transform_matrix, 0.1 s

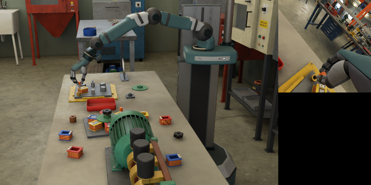R 333 -717 98, -1 1 -100, 34 -94 -2, 7, tips 15 35 124, 21 57 125, 4 58 125. Base. Camera 2146 -325 681, -94 -3 -33, -3 100 -1
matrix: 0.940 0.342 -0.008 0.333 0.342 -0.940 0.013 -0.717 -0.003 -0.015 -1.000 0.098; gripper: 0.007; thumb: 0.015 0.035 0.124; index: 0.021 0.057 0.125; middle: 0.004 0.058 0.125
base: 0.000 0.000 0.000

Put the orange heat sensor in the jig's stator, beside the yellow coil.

matrix: 0.943 0.332 0.002 0.333 0.332 -0.943 -0.002 -0.722 0.001 0.003 -1.000 0.087; gripper: 0.000; thumb: 0.015 0.044 0.121; index: 0.021 0.052 0.123; middle: 0.004 0.054 0.123
